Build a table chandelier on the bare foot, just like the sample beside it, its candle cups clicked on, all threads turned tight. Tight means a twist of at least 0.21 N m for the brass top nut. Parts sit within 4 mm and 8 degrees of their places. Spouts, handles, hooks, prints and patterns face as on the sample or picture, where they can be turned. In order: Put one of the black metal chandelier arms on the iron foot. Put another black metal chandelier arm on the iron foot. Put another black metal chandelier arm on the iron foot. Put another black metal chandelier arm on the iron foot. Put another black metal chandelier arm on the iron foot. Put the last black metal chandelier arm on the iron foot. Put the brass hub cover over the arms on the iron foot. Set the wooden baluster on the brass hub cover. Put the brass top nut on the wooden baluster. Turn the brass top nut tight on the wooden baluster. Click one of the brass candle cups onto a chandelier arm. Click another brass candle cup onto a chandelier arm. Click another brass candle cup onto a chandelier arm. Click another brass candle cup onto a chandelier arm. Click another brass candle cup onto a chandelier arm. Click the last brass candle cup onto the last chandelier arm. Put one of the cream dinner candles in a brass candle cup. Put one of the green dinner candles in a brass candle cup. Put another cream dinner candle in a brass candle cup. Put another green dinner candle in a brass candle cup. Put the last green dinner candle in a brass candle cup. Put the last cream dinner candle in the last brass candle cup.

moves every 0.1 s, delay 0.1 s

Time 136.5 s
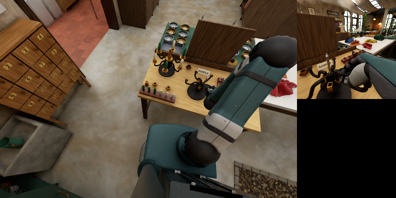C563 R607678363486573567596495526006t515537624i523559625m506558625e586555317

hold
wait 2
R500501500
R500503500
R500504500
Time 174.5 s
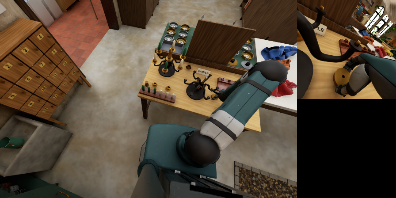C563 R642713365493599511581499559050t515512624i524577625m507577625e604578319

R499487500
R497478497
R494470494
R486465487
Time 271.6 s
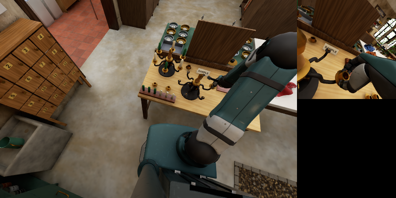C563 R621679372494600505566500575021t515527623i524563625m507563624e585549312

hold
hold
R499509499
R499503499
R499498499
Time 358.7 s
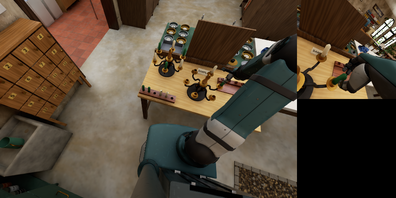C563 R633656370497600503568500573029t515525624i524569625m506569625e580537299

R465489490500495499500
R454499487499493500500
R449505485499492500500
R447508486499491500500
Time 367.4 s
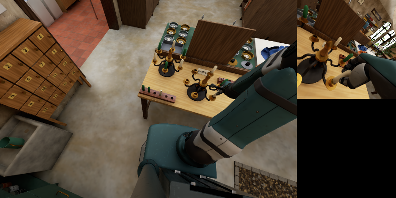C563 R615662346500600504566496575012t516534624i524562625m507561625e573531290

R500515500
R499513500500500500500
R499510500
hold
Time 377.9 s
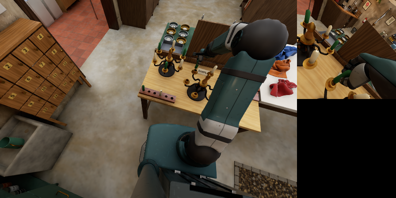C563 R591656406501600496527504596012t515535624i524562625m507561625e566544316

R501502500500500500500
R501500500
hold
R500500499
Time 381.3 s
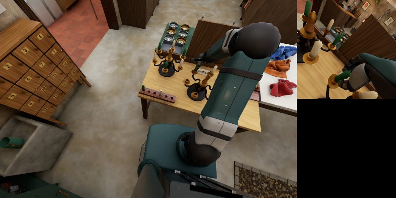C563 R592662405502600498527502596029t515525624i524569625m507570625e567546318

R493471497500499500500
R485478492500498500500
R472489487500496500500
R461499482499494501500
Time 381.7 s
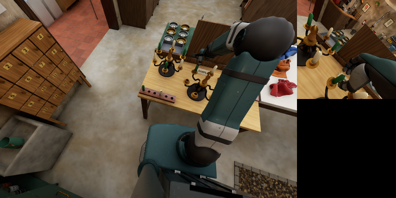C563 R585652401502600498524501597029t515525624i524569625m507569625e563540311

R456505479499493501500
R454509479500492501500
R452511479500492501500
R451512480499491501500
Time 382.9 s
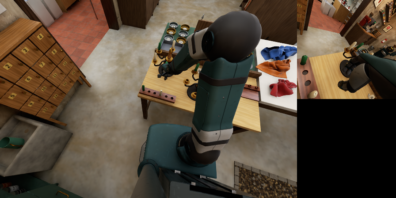C563 R523666380502600497480504598029t515525624i524569625m507569625e540537309

R446513497500489501500
R447515498500490501500
R449520498500490501500
R453525498500491501500
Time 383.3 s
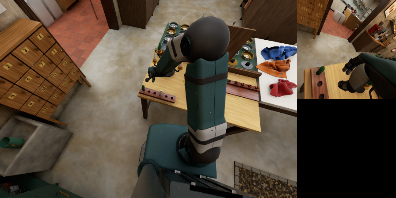C563 R501673379502600496464504593029t515525624i524569625m507569625e529543313

R464529498500493501500
R475530498499496500500
R486524499
R494515500
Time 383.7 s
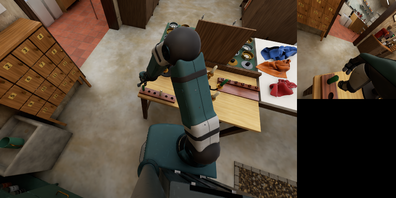C564 R489685378502600495457505590029t515525624i524569625m507569625e521552320

R499507499501500501500
R500502499
R500500500500500500500
hold
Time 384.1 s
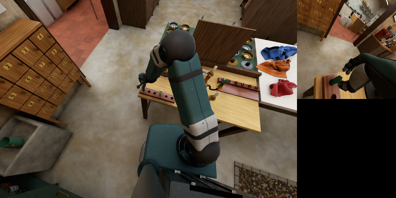C563 R489687378502600496457504590029t515525624i524569625m507569625e520554321

hold
R500505500
R500511500
R500520500
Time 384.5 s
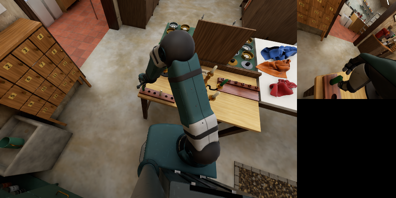C563 R489689378502600496457505590029t515525624i524569625m507569625e520556322

R501527499
R501523499
R501515499
R500507499
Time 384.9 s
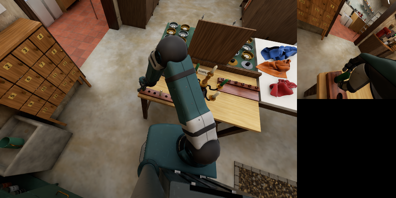C563 R489699378502600496457505590029t515525624i524569625m507569625e518563326

R500502500
hold
hold
Rt500505500i500496500m500496500
hold
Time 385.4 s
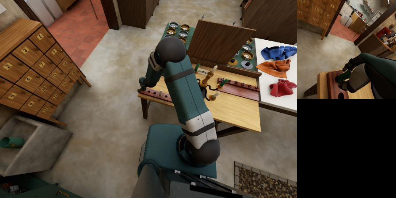C563 R489699378502600496457505590028t515526624i524568625m507568625e518563327

Rt500505500i500496500m500496500
Rt500504500i500496500m500496500
Rt500504500i500496500m500496500
Rt500504500i500496500m500496500
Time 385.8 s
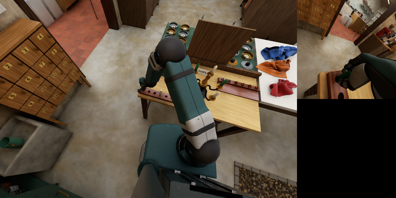C563 R489699378502600496457505590016t515531624i524563625m507563625e518563327

Rt500499500i500496500m500496500
Rt500503499i500499500m499500500
Rt501511497i499497499m499498499
Rt502518494i499494497m499495497
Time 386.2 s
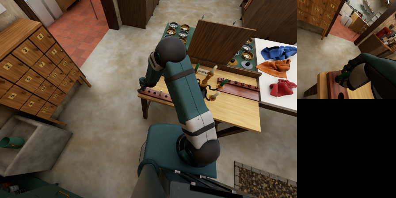C563 R489699378502600496457505590014t515532624i524561626m506562625e518563327

Rt502518494i499492497m500492497
Ri498491497
Rm500492497
hold
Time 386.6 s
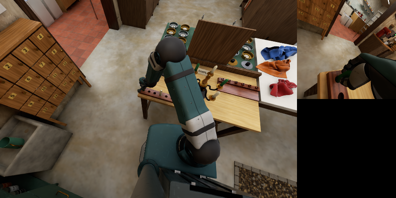C563 R489699378502600496457505590012t515534624i524561625m506561625e518563327

hold
R500494500
R500486500
R502477499
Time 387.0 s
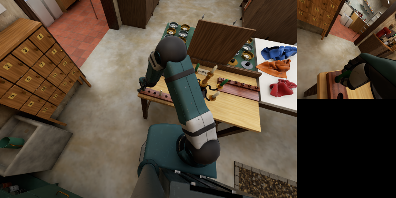C563 R489696378502600496457504590012t515534624i523561625m506561625e518561325

R505470498
R516464495500502500500
R529462492500505500500
R539466489500507500500
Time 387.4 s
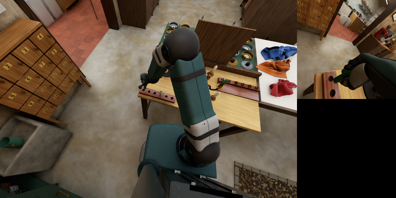C563 R496681376502600496461504592012t515534624i523561625m506561625e525548317

R545472487500508500500
R548478486500510500500
R551481486500511500500
R553483486500511499500
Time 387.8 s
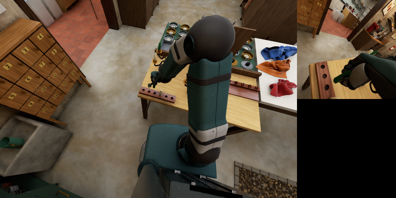C563 R516671370501600497475503597012t515534624i523561625m506561625e536538308

R553484485500511499500t501515495i499491497
R554484485500513499500
R554484486500513499500
R554485486500514499500
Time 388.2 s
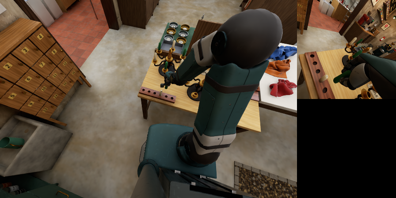C563 R535664364500600497490503599012t515534624i524561625m506561625e544532301

R555485485500515499500
R555484485500515499500
R555484485500515499500
R555485485500515499500
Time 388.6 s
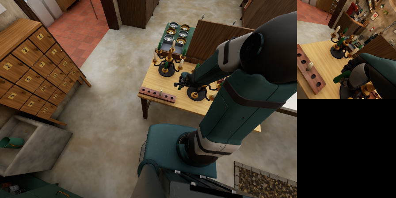C563 R560657358500600498515502599012t515534624i524561625m506561625e553526287

R554488485500515499500
R549495486500514499500
R541503488500512499500
R528509493500507499500
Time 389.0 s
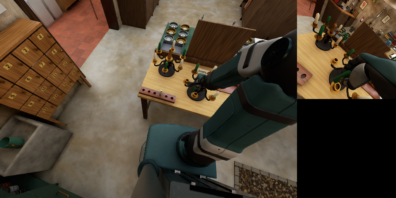C563 R580654352500600498535502594012t515534624i524561625m506561625e557525283

R514511497500503499500
R506507499
R503503499
hold
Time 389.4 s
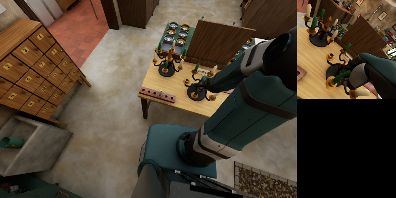C563 R583657351501600498537502593012t515534624i524561625m506561625e560527286

hold
hold
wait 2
R500504500
R500509500
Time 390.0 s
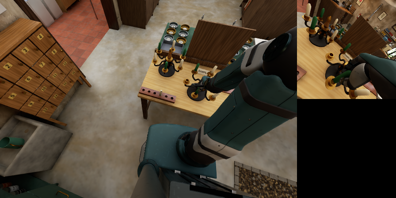C563 R583658351501600498537501593012t515534624i524561625m506561625e560527287

R500516500t500515495m500491496
R500519500500499499500
R500517500
R500513500
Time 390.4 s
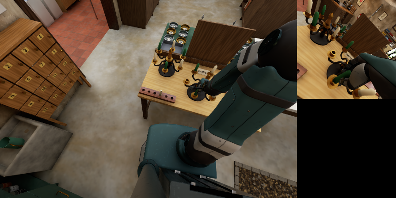C563 R583665352502600498536501593011t514534624i524560625m507561625e563530294

hold
R500505500
hold
hold
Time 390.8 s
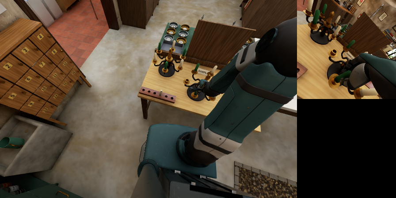C563 R584666352502600498536501593012t514534624i524560625m507561624e564531296

R500504500t502516495
R500506500
R500507500
R500507500
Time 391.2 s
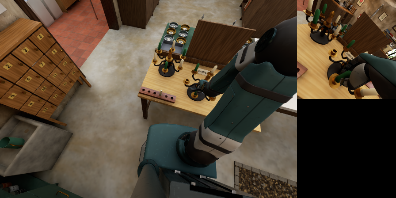C563 R584667352502600499536501593012t514534624i524560625m507561624e564531296

R500507500
Rt503517494m499493498
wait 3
R500503500t501509498i499497499m500497499
R500501500t500500501i500499500m501500500
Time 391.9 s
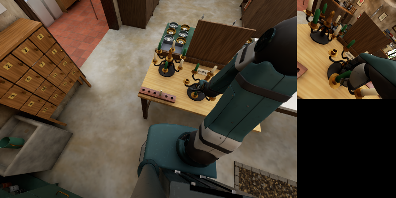C563 R584667352502600499536501593012t514533624i524560624m506561624e564531297

Rt500498500i500502500m500502500
R500501500t500496500i500504500m500504500
R500495500t500494499i500507500m500507500
R500487500t501493500i500508501m500507501
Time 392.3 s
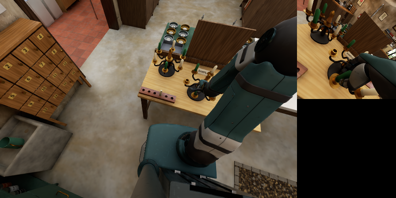C564 R583667351502600498536501593018t514530624i524563625m506564624e564531296

R500478499t501496500i500505501m500504501
R499474500
R495479501499498500500
R489488503499496500500
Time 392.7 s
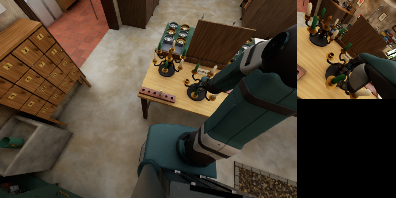C563 R583657352502600498535502594029t515525624i524569626m506569625e559526286

R478500507500494501500
R467510510500491501500
R458517512500488501500
R453520513500487501500
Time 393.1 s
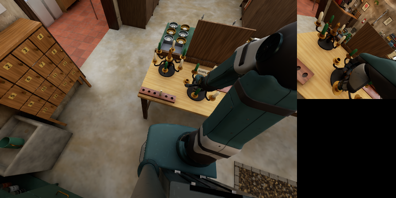C563 R572659354501600498525502597029t515525624i524569626m506569625e557527287

R451521514500486501500
R450520514500486501500
R449521514501486501500
R448521513501487501500
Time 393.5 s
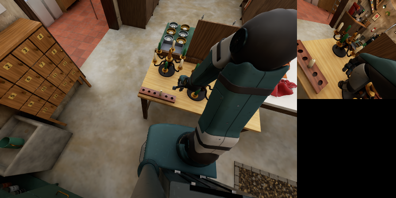C563 R549669361501600498502502600029t515525624i524569626m506569625e551533302

R449522513501487501500
R451524513501488501500
R459527510501491501500
R468528507501493501500
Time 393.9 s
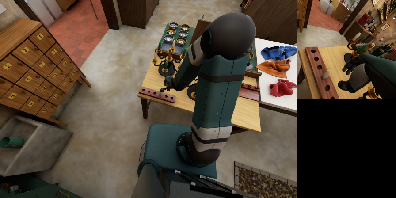C563 R530679366501600499485502599029t515525624i524569626m506569625e541542314

R480522504501496501500
R491515501501499501500
R497508500
hold
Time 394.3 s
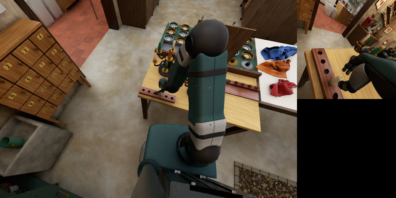C563 R525686367500600499481501598029t515525624i524569626m506569625e538547320

hold
hold
hold
R500505500
R500512500
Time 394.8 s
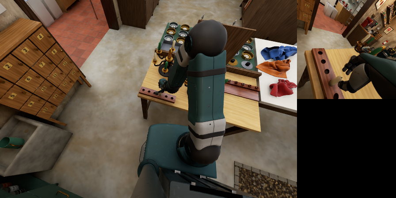C563 R525687367500600500481500598029t515525624i524569626m506569625e537549322

R500520500
R500526500
R500523499
R500515499
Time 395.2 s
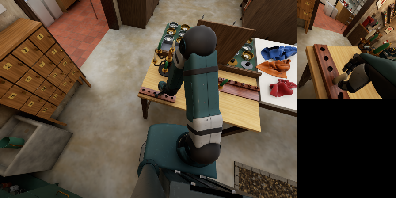C564 R525697367500600499481501598029t515525624i524569626m506569625e536557328

R500507500
hold
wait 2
Rt500505500i500494500m500495500
hold
